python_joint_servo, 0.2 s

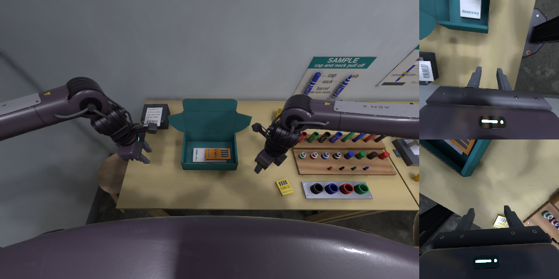R joints 87 51 -113 114 -67 -12 109, 390 -206 919, 0 0 -100, 67 -74 0, 67. L joints 82 64 -97 117 -72 -4 52, 400 224 971, 0 -16 -99, -100 -1 0, 34. Torso joints 829. Base. Head 0 58. Camera 124 0 1526, 53 0 -85, 0 -100 0
right.servo_j([1.522, 0.893, -1.967, 1.993, -1.175, -0.206, 1.901])
right.gripper.move(0.067)
left.servo_j([1.436, 1.117, -1.686, 2.038, -1.256, -0.062, 0.900])
left.gripper.move(0.034)
torso.move(0.829)
base.move(0.000, 0.000, 0.000)
head.move(0.001, 1.013)

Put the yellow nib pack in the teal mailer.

right.servo_j([1.512, 1.014, -1.969, 2.045, -1.174, -0.231, 1.984])
left.servo_j([1.437, 1.117, -1.685, 2.039, -1.258, -0.062, 0.902])
